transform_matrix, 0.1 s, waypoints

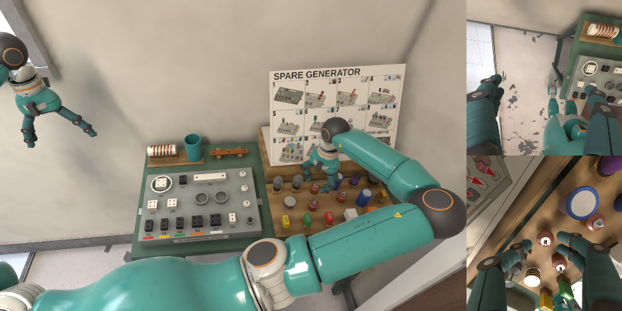R 394 -492 873, 0 0 -100, -77 -64 0, 39, tips 0 -28 145, 12 28 147, -12 28 147. L 507 216 1109, 0 0 -100, 0 -100 0, 126, tips 0 75 145, 12 -74 147, -12 -74 147. Base. Camera -87 -134 1621, 65 -11 -75, -18 -98 -1
right matrix: 0.639 -0.769 0.003 0.394 -0.769 -0.639 -0.003 -0.492 0.004 -0.001 -1.000 0.873; gripper: 0.039; thumb: 0.000 -0.028 0.145; index: 0.012 0.028 0.147; middle: -0.012 0.028 0.147
left matrix: 1.000 0.000 0.000 0.507 0.000 -1.000 -0.001 0.216 0.000 0.001 -1.000 1.109; gripper: 0.126; thumb: 0.000 0.075 0.145; index: 0.012 -0.074 0.147; middle: -0.012 -0.074 0.147
base: 0.000 0.000 0.000

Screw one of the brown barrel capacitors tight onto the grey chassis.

right matrix: 0.639 -0.769 0.003 0.394 -0.769 -0.639 -0.003 -0.492 0.004 -0.001 -1.000 0.851; thumb: 0.000 -0.029 0.145; index: 0.012 0.028 0.146; middle: -0.012 0.028 0.146
left matrix: 1.000 0.000 0.000 0.508 0.000 -1.000 -0.001 0.215 0.000 0.001 -1.000 1.110
